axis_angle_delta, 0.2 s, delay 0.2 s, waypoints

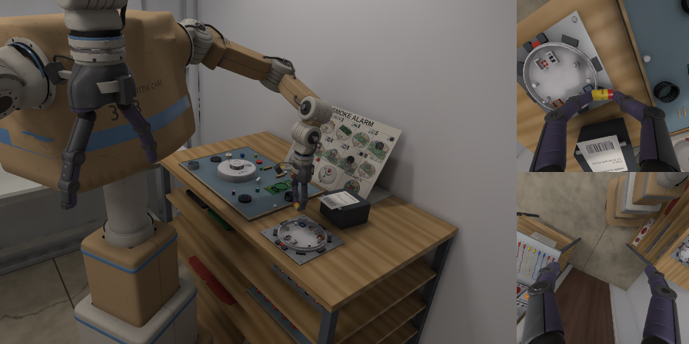R 292 -287 464, 0 0 -100, 0 100 0, 126, tips 0 -74 146, 0 74 147. L 336 386 73, -1 0 -100, -63 78 0, 28, tips 0 22 146, 0 -22 146. Base. Camera 657 -624 707, -37 81 -45, 90 44 5

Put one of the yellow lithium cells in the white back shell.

right position: 0.0 -0.1 0.0; rotation: 0.98 -0.21 -0.05 0.1; index: 0.0 0.0 0.0
left position: 6.7 -3.0 -2.4; rotation: 0.01 -0.01 1.00 23.1; gripper: 1.3; thumb: 0.0 -1.4 -0.5; index: 0.0 2.2 -0.8
base: 0.0 -0.1 0.0
